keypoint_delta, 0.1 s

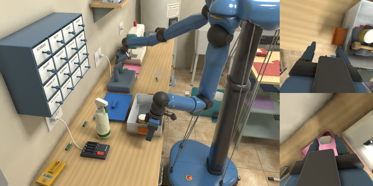R -182 841 1745, -33 91 26, 63 0 78, 55. L 48 802 832, -20 98 4, 18 -1 98, 70. Base. Camera 884, 0 55 83, 100 0 0

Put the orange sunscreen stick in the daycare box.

R500500500525501531475501469 L500500500 B500500500
